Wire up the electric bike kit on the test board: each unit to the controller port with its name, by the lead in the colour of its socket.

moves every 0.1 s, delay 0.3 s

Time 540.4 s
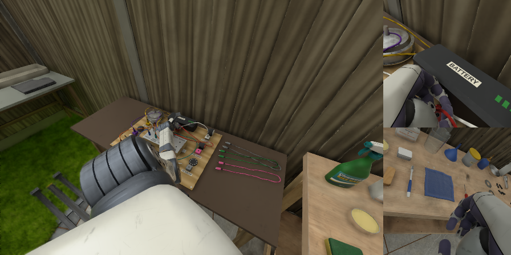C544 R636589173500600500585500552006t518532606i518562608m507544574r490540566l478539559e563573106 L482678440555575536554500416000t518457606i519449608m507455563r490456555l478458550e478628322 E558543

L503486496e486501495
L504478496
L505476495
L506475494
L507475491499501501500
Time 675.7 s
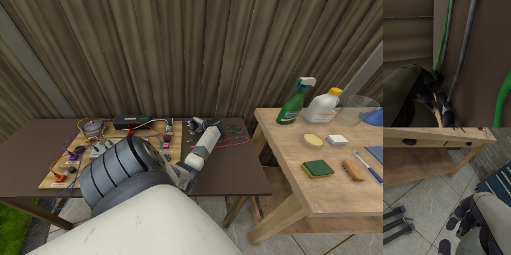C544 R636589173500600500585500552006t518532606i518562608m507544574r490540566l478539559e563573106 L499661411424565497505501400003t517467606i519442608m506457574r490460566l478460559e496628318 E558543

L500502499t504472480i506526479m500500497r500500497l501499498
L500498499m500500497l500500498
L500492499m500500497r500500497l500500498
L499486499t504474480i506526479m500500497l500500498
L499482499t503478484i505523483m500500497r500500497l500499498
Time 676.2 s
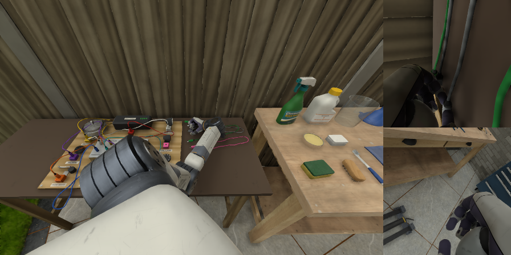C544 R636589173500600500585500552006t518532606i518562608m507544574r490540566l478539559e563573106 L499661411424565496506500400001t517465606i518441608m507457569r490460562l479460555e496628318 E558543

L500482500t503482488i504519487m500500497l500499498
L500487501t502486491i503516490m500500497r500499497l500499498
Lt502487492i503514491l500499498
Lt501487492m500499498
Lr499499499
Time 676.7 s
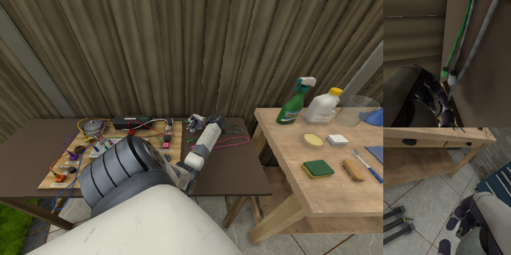C544 R636589173500600500585500552006t518532606i518562608m507544574r490540566l478539559e563573106 L499654411424565496505500400001t518465607i518442608m507456564r491460558l479459552e496628317 E558543

hold
L502494495
L504483487500498500500
L506473479500496500500
L508466474500495499500
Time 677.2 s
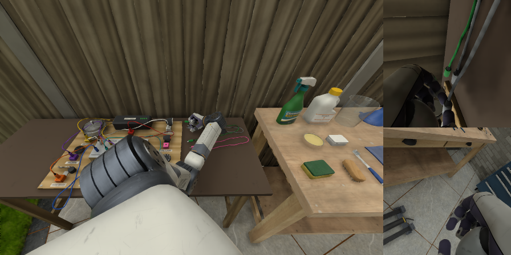C544 R636589173500600500585500552006t518532606i518562608m507544574r490540566l478539559e563573106 L499654410424565496506500400002t518465607i518442608m507455562r490458556l478458550e496628318 E558543

L510468468500495499500t501484490i503516490m500499501r500499500
L512476463500494499500t502481487i504519487
L515488458500493500500t502478485i504521484
L516498456500493500500t503476483i505523482
L517504454500493500500t503474480i505525479
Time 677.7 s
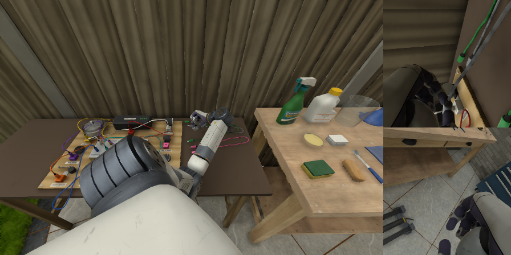C544 R636589173500600500585500552006t518532606i518562608m507544574r490540566l478539559e563573106 L503640398425566491512500401002t518465606i519442608m507455562r490458556l478458550e499630313 E558543

L517507455499493499500t504473479i506526478
L517510458499494499500
L515514462500495500500e500504480
L513518468500496500500t503476482i505524481m500500499r500499499e492504487
L511521473500496500500t502480486i505521485m500500498l500499499e489504493
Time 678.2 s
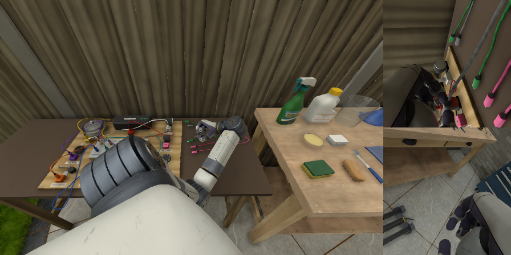C544 R636589173500600500585500552006t518532606i518562608m507544574r490540566l478539559e563573106 L511640376428567483523500403002t518465607i519442608m507455563r490457556l478458550e503632301 E558543

L511523476499496499500m500500499e492504494
L510524478t502477484i505522483l500500501e496503490
L509523482499498500500t503475481i506524480m500500501e498502489
L506522487500498500500t502478484i505522484l500501500e498502493
L503520493t501482488i504518487m500500499r499499499l500500499e495502499
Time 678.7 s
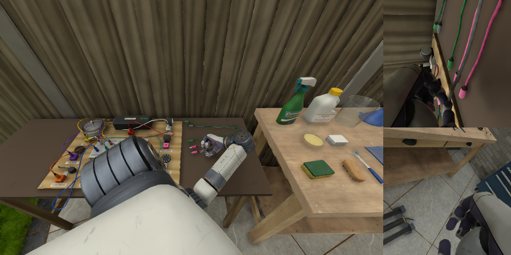C544 R636589173500600500585500552006t518532606i518562608m507544574r490540566l478539559e563573105 L517650361429567478530500404002t518465607i518442608m507455561r490457555l478457550e501635293 E558543

L501518498t501486491i503515490e493502502
L500514500t501487492i503514491e494501503
L500508500m500500501r500500501l501500501e497500502
hold
hold
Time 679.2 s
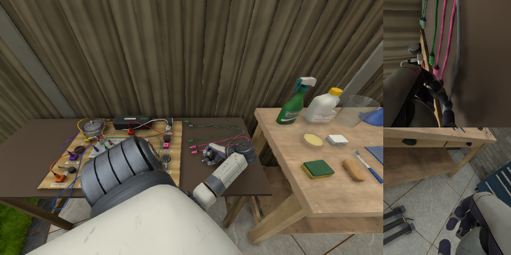C544 R636589173500600500585500552006t518532606i518562608m507544574r490540566l478539559e563573106 L519660356430567477531500405002t518465607i519442608m507455561r489456554l477458550e499636291 E558543

hold
Lt500493496i501507496
Lt500499500i500501500
Lt500502500i500498500
Lt500505501i499496500
Lt500506500i499494499m500501503r500501502l500501501
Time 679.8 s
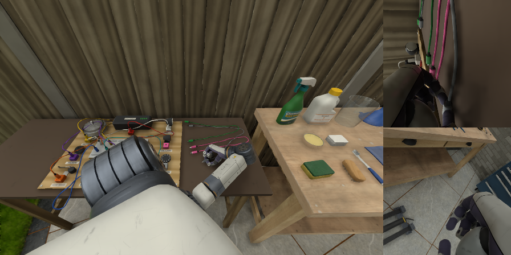C544 R636589173500600500585500552006t518532606i518562608m507544574r490540566l478539559e563573106 L519661356430567477531500405002t518465607i518442608m507454562r490456555l478458551e498636291 E558543

Lt500503500m500502507r500502505l501502504
Li500498500m500502507r500501503l500501503
Lm500501507r500502505l501502505
Lm500500505r500500504l500500503
L500499500l500500503
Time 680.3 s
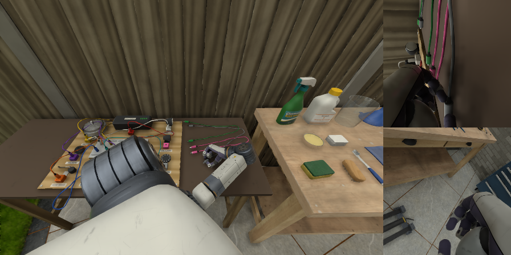C544 R636589173500600500585500552006t518532606i518562608m507544574r490540566l478539559e563573106 L519661356430567477531500405010t518471607i518436608m507456566r490458558l478459552e498636291 E558543

L500493501m500499502r500500502l500500502
L499483501r500500502e506499496
L497478508500502499500l501500501e504499501
L493482520500505497500r500501501l501500501e497499510
L489488532500507496500r500501501e490500519
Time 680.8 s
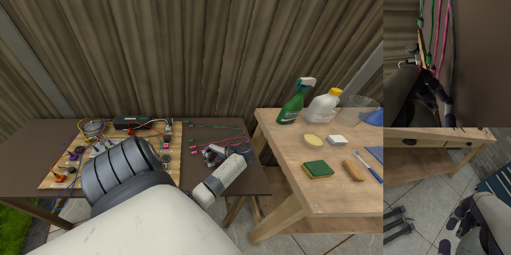C544 R636589173500600500585500552006t518532606i518562608m507544574r490540566l478539559e563573106 L519660356430567477531500405010t518471607i518436608m507457573r490458563l478460558e498636292 E558543

L487493538500508496500
L486495540500508496500r500501501l500501501
L486496540501508495500
L486496539501508495500e482497524
L486496539501509495500
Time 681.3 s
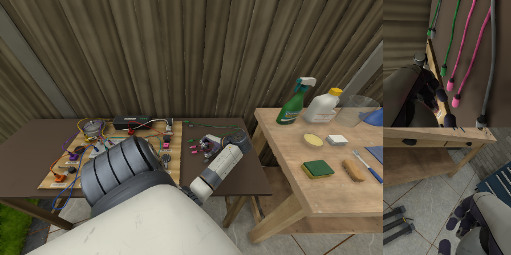C544 R636589173500600500585500552006t518532606i518562608m507544574r490540566l478539559e563573106 L516653367431570482524499403010t518471607i518436608m507456574r490459565l479460559e497635297 E558543

L485496540500509496500
L486497540500509495500
L486496539501508495500e494495515
L486496539501508495500
L486496539501508495500
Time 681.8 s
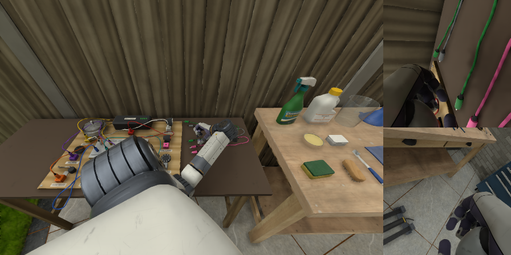C544 R636589173500600500585500552006t518532606i518562608m507544574r490540566l478539559e563573106 L509651387435576492510498400010t518471607i518436608m507456574r490460566l478461560e490634307 E558543

L486497540501509495500
L486497539501509495500
L486496539501508495500
L486496539501508495500
L486496539501509496500
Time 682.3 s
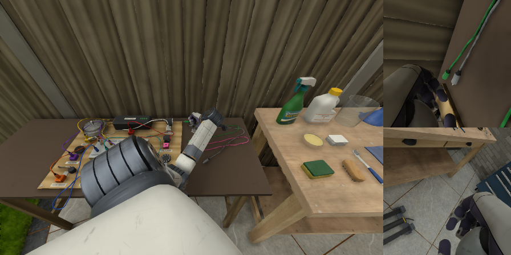C544 R636589173500600500585500552006t518532606i518562608m507544574r490540566l478539559e563573106 L502649408441581501495498400010t518471607i518436608m507456574r490460566l478461560e486631317 E558543

L486497536500508496500
L488497532500507496500
L492498521501505497500
L496499510
hold
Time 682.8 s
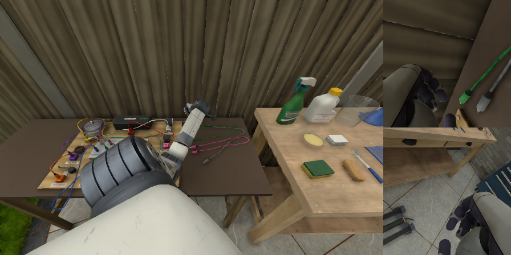C544 R636589173500600500585500552006t518532606i518562608m507544574r490540566l478539559e563573106 L496648427448585509481499402010t518471607i518436608m507456574r490460566l478461560e481625327 E558543

hold
hold
L501506499501500505500
L501512499502500510500
L501519498503499515500
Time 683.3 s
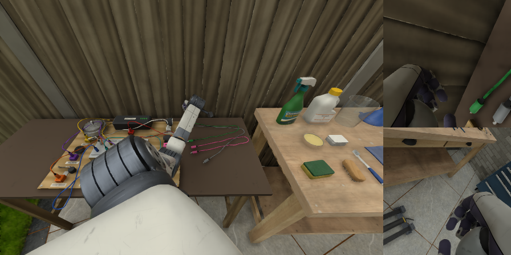C544 R636589173500600500585500552006t518532606i518562608m507544574r490540566l478539559e563573106 L494647433450586512477500403010t518471607i518436608m507456574r490460566l478461560e479623330 E558543

L500521498504499517500
L501522497503500517500
L501520498503500515500
L500518499502500510500
L500515500
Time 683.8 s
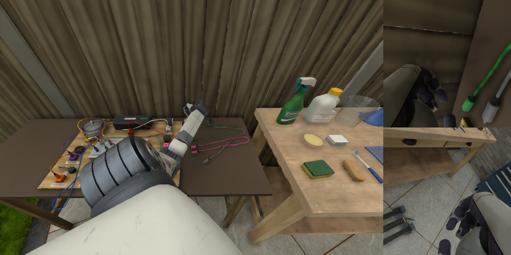C544 R636589173500600500585500552006t518532606i518562608m507544574r490540566l478539559e563573106 L493653432436576515478500402010t518471607i518436608m507456574r490460566l478461560e480623329 E558543

L500512501
L501509503
hold
L500504501500500500500
Lt501500500i500499500
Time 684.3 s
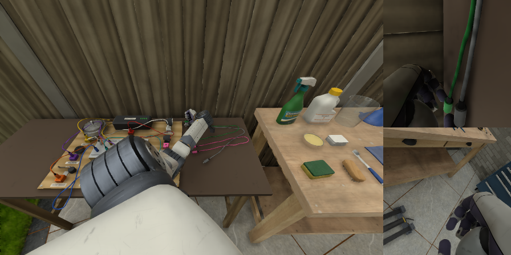C544 R636589173500600500585500552006t518532606i518562608m507544574r490540566l478539559e563573106 L493661432426565517478499403010t518471607i518436608m507456574r490460566l478461560e482624329 E558543

hold
hold
L500504500
L500505500t502500500
Li499498501
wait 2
Lt501495500i500504501
hold
Li501505500
Li501505500
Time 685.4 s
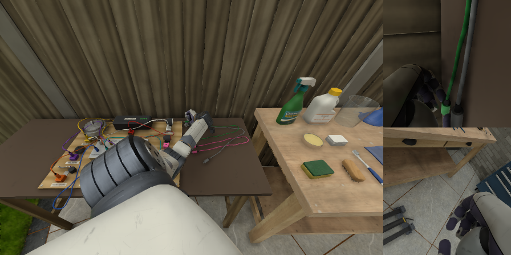C544 R636589173500600500585500552006t518532606i518562608m507544574r490540566l478539559e563573106 L493662433426565517478500403010t517470606i518436607m507456574r490460566l478461560e483623330 E558543

Li501505500
Lt500503500i500505500
L499506499t500502500i500501499
Lt501490495i502511494m500500499r500500498l501499498
Lt503478487i505520486m500500497r500500497
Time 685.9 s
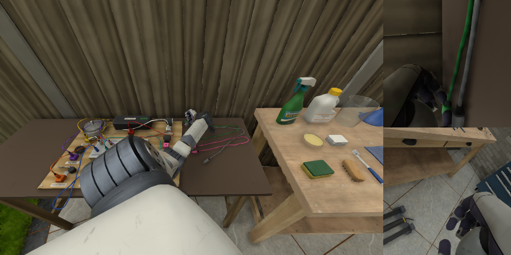C544 R636589173500600500585500552006t518532606i518562608m507544574r490540566l478539559e563573106 L493662433426565517478501403003t517466606i518439608m507456574r490460566l478461560e483623330 E558543

Lt504472481i506525480r500500497l501500497
L500503498m500500497r500500497l501500497
L500500499i506526480m500500497r500500497
L500495499m500500497r500500497l500500498
L499489499i506527479m500500497r500500497l500500498
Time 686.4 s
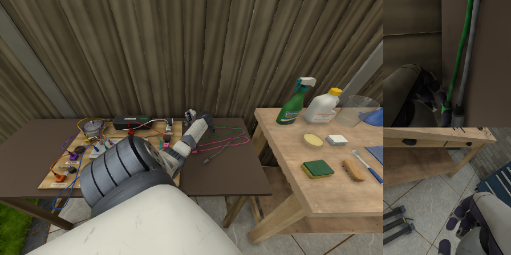C544 R636589173500600500585500552006t518532606i518562608m507544574r490540566l478539559e563573106 L493662433426565517478501403002t517465606i518441607m507456571r490460564l479461558e483623330 E558543

L499484500t504475481i506526480m500500497l500500498
L499481500t504479485i505523484m500500497r500499497l500499498
L500484500t503483488i504520487m500500497l500499498
Lt502487491i503516490m500500497r500499497l500499498
L500498500t501488492i503514491m500500497r500499498l500499498
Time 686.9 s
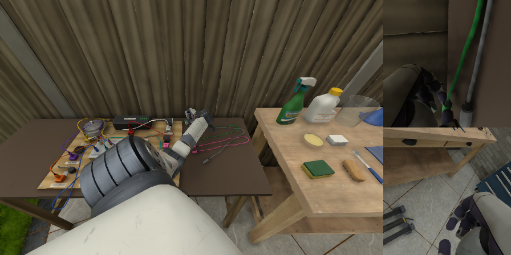C544 R636589173500600500585500552006t518532606i518562608m507544574r490540566l478539559e563573105 L493658432426565517478500403001t517464606i519441608m507456567r490460559l479461554e482623329 E558543

Lm500499498
hold
Li503513492m500499500r499498500l500499500
L500498500
L497487498498500496500
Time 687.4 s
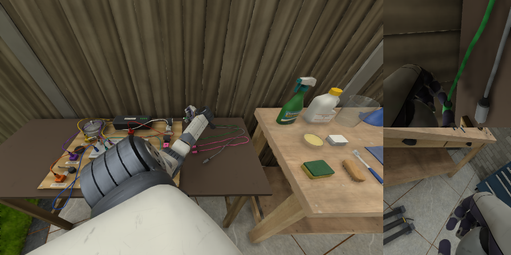C544 R636589173500600500585500552006t518532606i518562608m507544574r490540566l478539559e563573106 L493654432426565517478500403002t518465606i518442608m507455562r490459556l478459551e482623330 E558543

L494472496497501492500
L490457494495502488500
L487449493494502485500t501485492i503514491
L481448490493502483500t502483489i504517488
L475453487493502482500t502480487i504519486
L468464482493502481500t503477485i505521484
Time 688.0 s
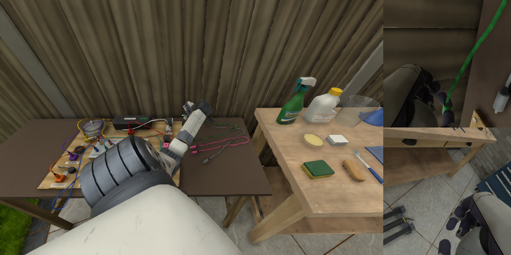C544 R636589173500600500585500552006t518532606i518562608m507544574r490540566l478539559e563573105 L491645431432572515476498403002t518465606i518442608m507455562r490457556l478458551e479623330 E558543

L462472479493502481500t504475482i506524481
L458482476493503481500t504473479i506525478
L454488474493503481500
L452493472492502482500i506525479
L451495472492502482500
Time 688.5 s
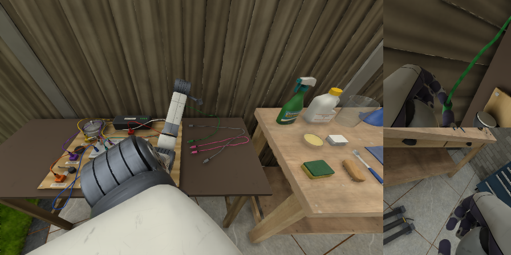C544 R636589173500600500585500552006t518532606i518562608m507544574r490540566l478539559e563573106 L479625424458591508472495404002t518465606i518442608m507455562r490457556l478458551e473622331 E558543

L450496472493502482500
L450498472493503481500
L450501471493503481500
L449503471492503481500e467494496
L449506470492502482500e453493488
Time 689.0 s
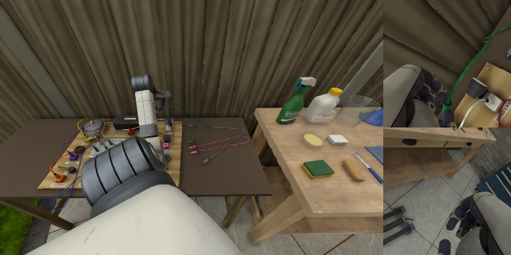C544 R636589173500600500585500552006t518532606i518562608m507544574r490540566l478539559e563573106 L457621410489599498465494406002t518465606i519442608m507455562r490457556l478458551e465623329 E558543

L448506470492502482500e445492481
L449508470493502482500t503475481i506525480e446489477
L451510471493502482500t503474480e448486475
L453513473493502482500t503473479i506526478e450482474
L456516475493503482500e453480476
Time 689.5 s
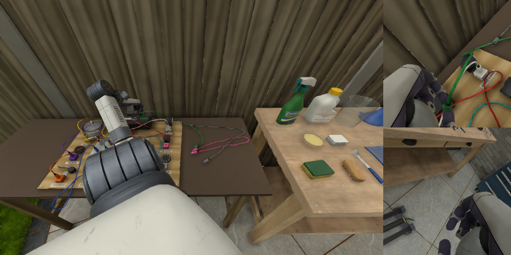C544 R636589173500600500585500552006t518532606i518562608m507544574r490540566l478539559e563573105 L433623395521597485459494409002t518465606i519442608m507455562r490457556l478458551e447620325 E558543

L462522479494503482500e460478480
L470528482494502483500e468478487
L479528487495501486500e477479494
L486523492496501490500e484482499
L493514496
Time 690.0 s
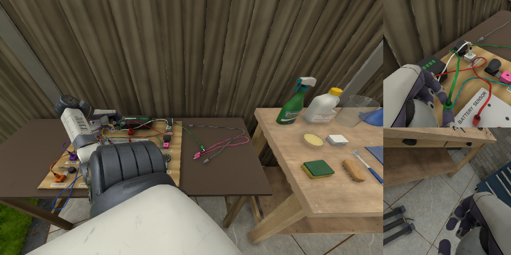C544 R636589173500600500585500552006t518532606i518562608m507544574r490540566l478539559e563573106 L412629382548584473454498411002t518465606i519441608m507455562r490457556l478458551e424611314 E558544

Lt504474481i506526481r500499499
L500501499500500500500t503477485i505523485m500500498r500499498l500499499
Lt502481488i504519488m500499498l500499498
Lt502484491i504517490m500500499l500500499
Lm500500501l501501500
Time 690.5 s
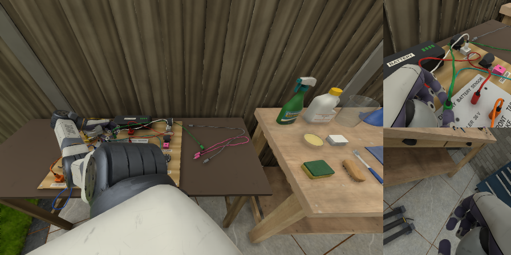C544 R636589173500600500585500552006t518532606i518562608m507544574r490540566l478539559e563573105 L406638378559574468452500412002t518464607i518441608m507455562r490457556l478458551e417604313 E558543

L504503498501501498500
L510508494502503496500r500500501l501501501e501505493
L514512492502504495500e500506490
L512514493502503495500e498503490
L508513496501502496500m500501501e498501494
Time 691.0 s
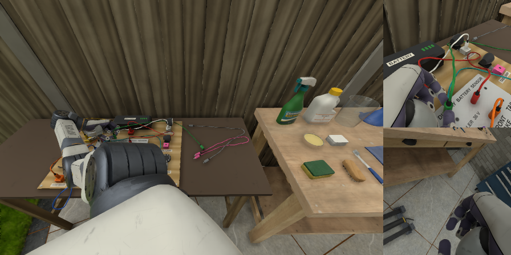C544 R636589173500600500585500552006t518532606i518562608m507544574r490540566l478539559e563573106 L406638377560573467452500412002t518465607i518442609m507454561r490456554l478458550e417604313 E558543

L504511498e497499497
L501508499e498499498
L500507499e498498498
L499505499e498498498
L500504499t502480488i504519488
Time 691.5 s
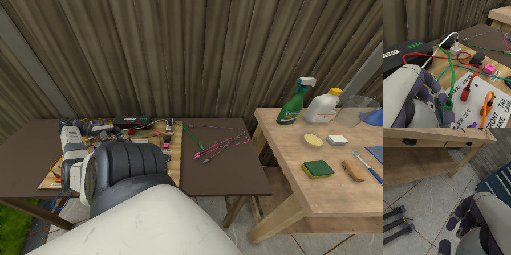C544 R636589173500600500585500552006t518532606i518562608m507544574r490540566l478539559e563573106 L411644375563570466448505415002t518465607i518442609m507455562r490456555l478458550e416606310 E558543

Lt502477486i505521485
Lt503475483i506524482
Lt503473480i506526479
Lt504469476i507529475
L500504500
